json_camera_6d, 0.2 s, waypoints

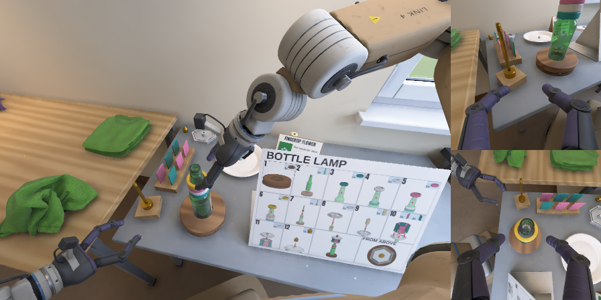R -46 48 420, -52 52 68, 21 -69 69, 71, tips 0 -44 146, 0 43 147. L -269 223 482, 49 -22 84, 84 38 -39, 55, tips 0 36 146, 0 -36 147. Base. Head -20 45. Camera 578, 0 -71 -71
{"right": {"position": [-0.046, 0.048, 0.420], "rotation": [-0.830, -0.500, -0.249, 0.211, -0.692, 0.690], "gripper": 0.071, "thumb": [0.000, -0.044, 0.146], "index": [0.000, 0.043, 0.147]}, "left": {"position": [-0.269, 0.223, 0.482], "rotation": [0.239, -0.898, -0.370, 0.837, 0.384, -0.390], "gripper": 0.055, "thumb": [0.000, 0.036, 0.146], "index": [0.000, -0.036, 0.147]}, "base": [0.000, 0.000, 0.000], "head": [-0.348, 0.784]}

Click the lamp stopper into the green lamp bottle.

{"right": {"position": [-0.046, 0.048, 0.420], "rotation": [-0.830, -0.499, -0.247, 0.210, -0.692, 0.690], "gripper": 0.071, "thumb": [0.000, -0.044, 0.146], "index": [0.000, 0.044, 0.147]}, "left": {"position": [-0.285, 0.198, 0.511], "rotation": [0.220, -0.917, -0.333, 0.890, 0.328, -0.318], "gripper": 0.055, "thumb": [0.000, 0.036, 0.146], "index": [0.000, -0.036, 0.147]}, "base": [0.000, 0.000, 0.000], "head": [-0.345, 0.784]}
